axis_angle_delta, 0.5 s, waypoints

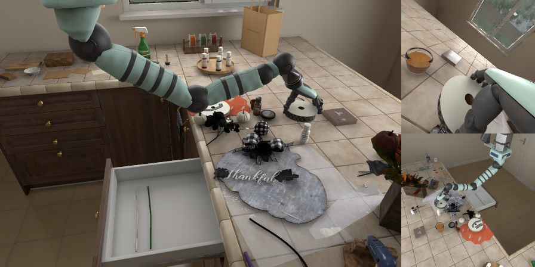R 128 718 1093, 0 0 -100, 20 98 0, 96, tips 16 -15 121, 27 116 118, 5 115 121, -17 110 119, -40 103 103. Base. Camera 874 -4 1672, -75 30 -59, 37 93 0

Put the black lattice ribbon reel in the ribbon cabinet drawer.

position: 0.0 0.0 0.0; thumb: 0.0 0.6 0.2; index: 0.0 -0.5 0.2; middle: 0.0 -0.6 0.1; ring: 0.0 0.0 0.0; little: -0.1 0.3 -0.2
base: 4.3 -15.5 0.1
